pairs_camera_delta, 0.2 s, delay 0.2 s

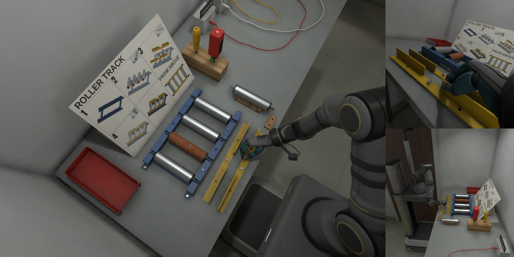R 193 102 797, -33 69 64, -93 -34 -11, 0, tips 15 34 104, 19 47 105, 5 42 105. Base. Camera 813, 0 -35 -94

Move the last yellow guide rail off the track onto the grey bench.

position x=+0 y=+1 z=+4 rotation rx=+0.1 ry=+0.0 rz=+0.0 thumb thumb_x=+2 thumb_y=+22 thumb_z=-11 index index_x=-2 index_y=-11 index_z=-5 middle middle_x=-2 middle_y=-11 middle_z=-7 | base forward=+0 left=+0 turn_left=+0.0
